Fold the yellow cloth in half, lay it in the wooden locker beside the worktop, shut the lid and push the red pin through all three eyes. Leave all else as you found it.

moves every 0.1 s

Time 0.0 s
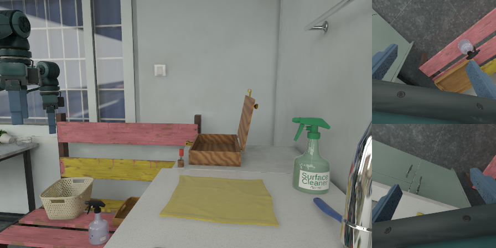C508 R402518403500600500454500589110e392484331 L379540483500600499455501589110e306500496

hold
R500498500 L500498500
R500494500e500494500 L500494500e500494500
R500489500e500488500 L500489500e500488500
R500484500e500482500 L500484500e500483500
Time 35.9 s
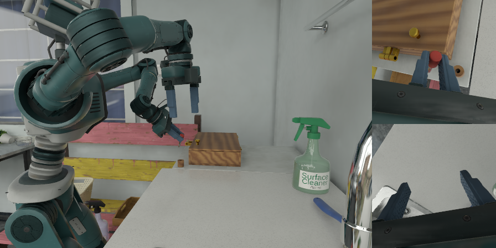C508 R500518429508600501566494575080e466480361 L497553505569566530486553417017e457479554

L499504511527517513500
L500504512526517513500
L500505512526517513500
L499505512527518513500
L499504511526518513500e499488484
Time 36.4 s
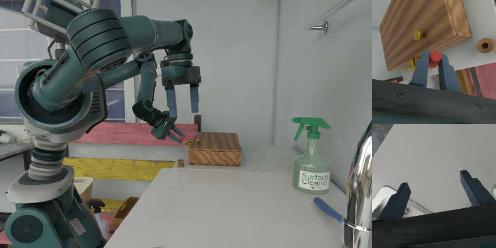C508 R501518429508600501566494575080e466480361 L497555511565564541448577462017e457473547

L500503511525517513500
L501504510524516511500
L502507511521513510500
L505510511516510508500
L507512511510507505500
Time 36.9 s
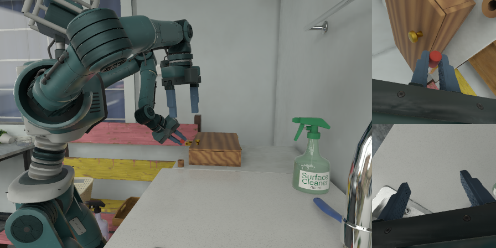C508 R500518428508600501566494575080e466480361 L498559517565559548430571507017e457470541

L508513510505504502500e504511505
L506511507e504514509
L504507504e503512509
L502503502500500500500e502507506
hold
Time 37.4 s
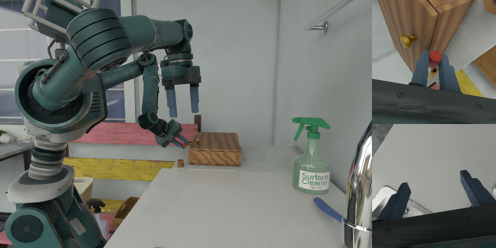C508 R501518429508600501566494575080e466480361 L501563520566558548430570511017e459475544

hold
hold
L500503500e501504503
L499505501e502510506
L499507502e502512507
L498508502e502512506
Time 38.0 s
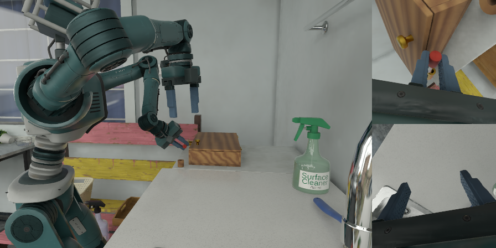C508 R501518428508600501566494575080e466480361 L501565520566558548430570510017e460479546

L499506502e502509503
L499503502
L500502503
L501501505
L501500508
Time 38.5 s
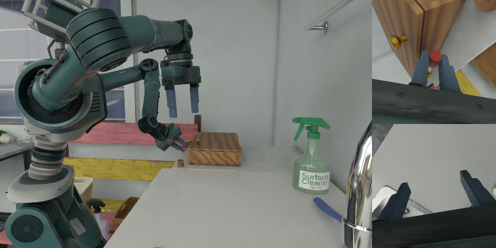C508 R501518428508600501566494575080e466480361 L500567522566558548430570510017e460481548

L501499509
L501500506
L501500504
hold
hold
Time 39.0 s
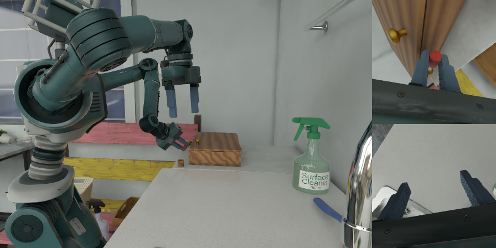C508 R501518428508600501566494575080e466480361 L501567525566558548430570510017e459480550

hold
L501500503
L501500508e497505512
L502500514e494508521
L502500517e493505521
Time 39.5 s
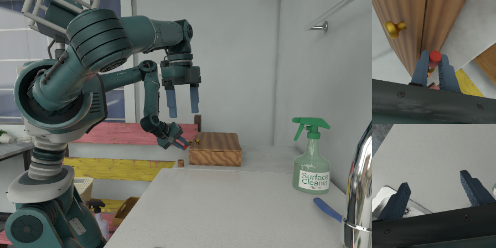C508 R500518428508600501566494575080e466480361 L501567528566558548430570510017e458482555

L502500517e493503518
L502500514e493504517
L501500509e495506513
L501500505e497505509
Le498503506
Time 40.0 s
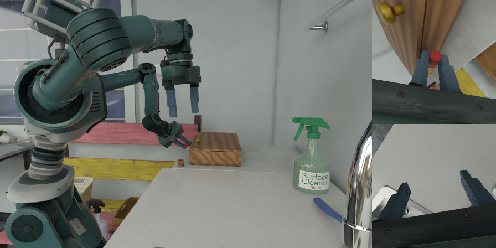C508 R500518428508600501566494575080e466480361 L502567534566559547430570511017e455484563

L500500502
hold
hold
L500500502500499500511
hold
hold
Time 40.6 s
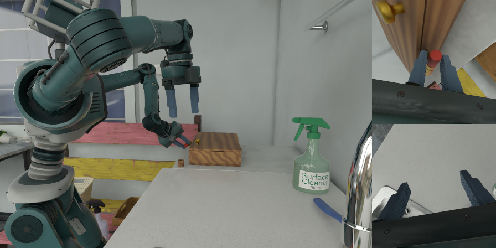C508 R500518428508600501566494575080e466480361 L502567535566559547430570510026e454485564

hold
hold
hold
L500500499
L498497498
L494493498500500501540
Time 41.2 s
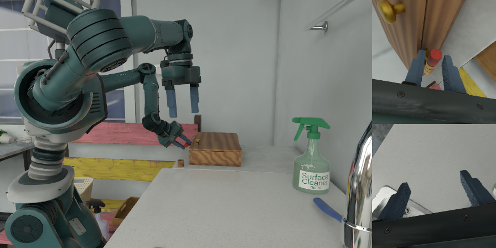C508 R501518429508600501566494575080e466480361 L501566534566559548430570510028e454484563

L490485497500500502540
L487477495499501503538
L488465492497502506500
L490455491495502509500
L492451490494502510500
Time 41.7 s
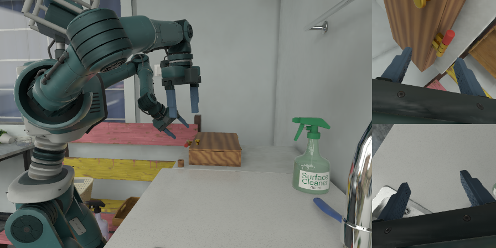C508 R500518428508600501566494575080e466480361 L496548531560568542423563509070e447473568

L493453490494503510500e473470511
L495464493496502508500e479478507
L497477496497501505500e487488504
L499489498499501503500
L500497499
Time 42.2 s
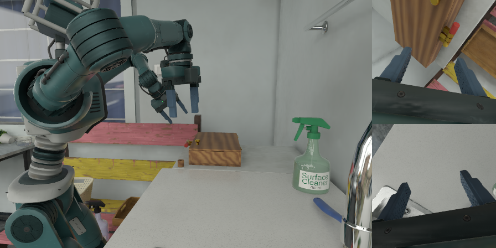C508 R500518429508600501566494575080e466480361 L494534528554576536417555508070e437463572

L501500500500500500500
hold
L500500500
hold
hold
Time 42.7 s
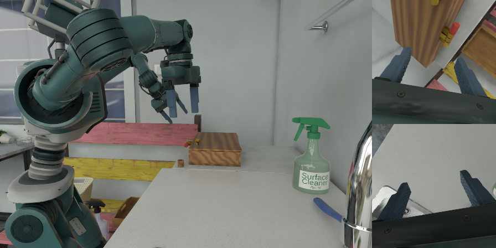C508 R500518429508600501566494575080e466480361 L494534528554576536417555508070e437463572

hold
hold
hold
hold
hold
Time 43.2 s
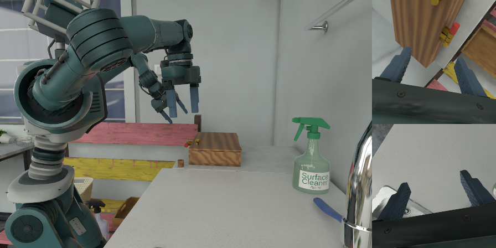C508 R500518428508600501566494575080e466480361 L494534528554576536417555508070e437463572

done
